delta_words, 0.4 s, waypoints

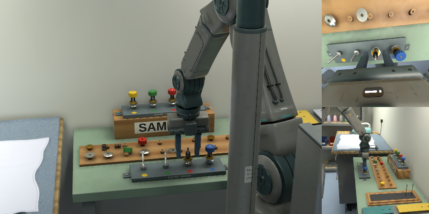R 66 735 1360, 0 100 0, 99 0 13, 42. Base. Camera 791, -1 40 92, 100 2 0

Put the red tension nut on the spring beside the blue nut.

R left 105 up 7 away 114 tipaway 0 B500500500
